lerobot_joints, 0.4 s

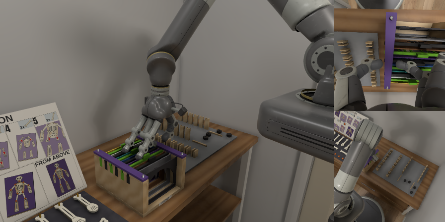R joints 2 42 34 118 -54 38 -44, 472 209 137, -1 0 -100, -14 99 0, 32, tips 0 -29 157, 30 124 158, 0 26 160, -30 125 156. Torso joints 883. Base. Camera -159 740 559, 70 -62 -35, -65 -76 4
{"j1.pos": 1.9, "j2.pos": 42.5, "j3.pos": 33.5, "j4.pos": 118.5, "j5.pos": -53.7, "j6.pos": 37.8, "j7.pos": -44.5, "grip.pos": 21, "thumb_x.pos": 0.0, "thumb_y.pos": -28.6, "thumb_z.pos": 157.5, "index_x.pos": 30.3, "index_y.pos": 123.8, "index_z.pos": 157.9, "middle_x.pos": 0.0, "middle_y.pos": 26.5, "middle_z.pos": 160.3, "ring_x.pos": -30.3, "ring_y.pos": 125.3, "ring_z.pos": 156.5, "t1.pos": 883.4, "forward.pos": 0.0, "left.pos": 0.0, "turn_left.pos": 0.0}

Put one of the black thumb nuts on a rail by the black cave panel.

{"j1.pos": 6.1, "j2.pos": 38.4, "j3.pos": 38.8, "j4.pos": 118.9, "j5.pos": -51.3, "j6.pos": 43.2, "j7.pos": -49.1, "grip.pos": 21, "thumb_x.pos": 0.0, "thumb_y.pos": -28.4, "thumb_z.pos": 157.6, "index_x.pos": 30.3, "index_y.pos": 124.4, "index_z.pos": 157.9, "middle_x.pos": 0.0, "middle_y.pos": 26.2, "middle_z.pos": 160.2, "ring_x.pos": -30.3, "ring_y.pos": 126.0, "ring_z.pos": 156.2, "t1.pos": 884.3, "forward.pos": -0.1, "left.pos": 0.0, "turn_left.pos": 0.0}
